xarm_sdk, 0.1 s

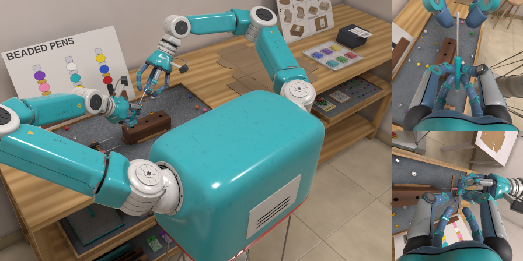R 404 9 251, -13 62 -77, 58 68 45, 31, tips 0 -23 123, 22 0 123, 0 22 123, -22 0 123. L 394 72 191, 14 -75 -65, -59 -59 55, 15, tips 0 14 122, 14 0 122, 0 -14 122, -14 0 122. Base. Camera -418 564 930, 56 -52 -65, -65 -76 6
right.set_servo_cartesian([403.9, 8.6, 251.2, 149.8, -26.8, 154.1])
right.set_gripper_position(211)
right.move_thumb(0.0, -22.5, 123.2)
right.move_index(21.6, 0.0, 122.9)
right.move_middle(0.0, 22.2, 122.9)
right.move_ring(-21.6, 0.0, 122.9)
left.set_servo_cartesian([393.6, 71.7, 191.1, 139.9, -31.9, -21.2])
left.set_gripper_position(99)
left.move_thumb(0.0, 13.9, 122.3)
left.move_index(14.1, 0.0, 122.5)
left.move_middle(0.0, -14.1, 122.5)
left.move_ring(-13.9, 0.0, 122.5)
base.move(0.0, 0.0, 0.0)

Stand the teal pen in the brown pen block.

right.set_servo_cartesian([401.8, 22.8, 233.7, 149.8, -26.8, 154.1])
right.set_gripper_position(212)
right.move_thumb(0.0, -22.6, 123.1)
right.move_index(22.0, 0.0, 123.0)
right.move_middle(0.0, 22.5, 123.0)
right.move_ring(-22.0, 0.0, 123.0)
left.set_servo_cartesian([393.6, 69.7, 189.8, 138.7, -32.2, -20.1])
left.set_gripper_position(1)
left.move_thumb(0.0, 8.2, 119.4)
left.move_index(4.7, 0.0, 117.6)
left.move_middle(0.0, -4.7, 117.6)
left.move_ring(-4.8, 0.0, 117.9)
base.move(-0.2, 0.0, 0.0)
